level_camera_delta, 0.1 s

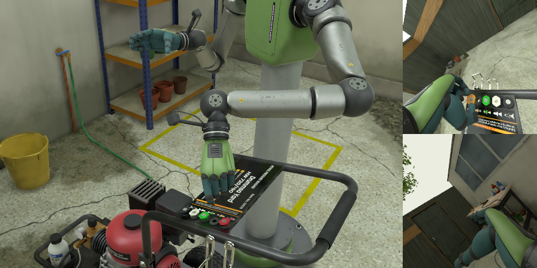R -153 412 1198, -25 1 -97, -94 -25 24, 96, tips 15 -12 123, 21 106 124, 4 106 125, -13 107 122, -28 104 102. L 36 610 700, 9 99 -13, 7 12 99, 11, tips 18 -28 107, 18 -63 108, 7 -44 68, -10 -41 61, -22 -40 55. Camera 1544, 1 53 85, 100 -2 0

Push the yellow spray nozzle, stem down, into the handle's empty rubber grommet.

R500500500 L501515489501501505497t500499499i500503499m500500500r500500500l500500500
